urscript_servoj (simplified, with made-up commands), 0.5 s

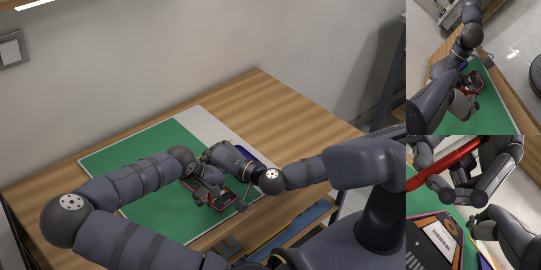R joints 69 24 -96 102 -25 -50 85, 608 68 836, 73 25 -64, 46 51 73, 0, tips 35 65 102, 21 42 64, 5 40 64, -10 38 59, -22 38 55. L joints 109 50 -117 118 96 -41 -7, 463 120 843, 3 9 -100, -35 93 7, 0, tips 18 -37 106, 19 -57 107, 6 -44 67, -10 -41 60, -22 -41 54. Torso joints 564. Base. Camera -283 470 1796, 69 -31 -66, -39 -92 2
right: servoj([1.2051, 0.4230, -1.6823, 1.7752, -0.4424, -0.8729, 1.4801])
right: rq_move(255)
right: set_thumb([0.035, 0.065, 0.102])
right: set_index([0.021, 0.042, 0.064])
right: set_middle([0.005, 0.040, 0.064])
right: set_ring([-0.010, 0.038, 0.059])
right: set_little([-0.022, 0.038, 0.055])
left: servoj([1.9056, 0.8682, -2.0404, 2.0525, 1.6793, -0.7130, -0.1223])
left: rq_move(255)
left: set_thumb([0.018, -0.037, 0.106])
left: set_index([0.019, -0.057, 0.107])
left: set_middle([0.006, -0.044, 0.067])
left: set_ring([-0.010, -0.041, 0.060])
left: set_little([-0.022, -0.041, 0.054])
set_torso([0.564])
set_base([0.000, 0.000, 0.0000])

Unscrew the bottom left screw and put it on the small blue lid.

right: servoj([1.2052, 0.4223, -1.6822, 1.7729, -0.4417, -0.8712, 1.4805])
right: set_thumb([0.034, 0.065, 0.102])
right: set_index([0.021, 0.042, 0.065])
right: set_little([-0.022, 0.037, 0.055])
left: servoj([1.8976, 0.8682, -2.0450, 2.0530, 1.6725, -0.7105, -0.1207])
left: set_thumb([0.018, -0.040, 0.105])
left: set_index([0.019, -0.054, 0.106])
left: set_little([-0.021, -0.041, 0.054])
